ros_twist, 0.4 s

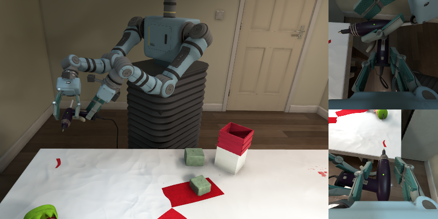R 630 38 92, 48 61 -63, 80 -60 4, 58. L 547 69 81, 35 -46 -82, -71 -70 9, 34. Camera 987 814 485, -69 -59 -42, -66 75 5

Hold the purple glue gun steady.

right_twist: {linear: {x: 0.019, y: 0.022, z: -0.029}, angular: {x: 0.01, y: 0.01, z: 0.00}}
right_gripper: {position: 0.058}
left_twist: {linear: {x: 0.000, y: 0.000, z: 0.000}, angular: {x: 0.00, y: 0.00, z: 0.00}}
left_gripper: {position: 0.018}
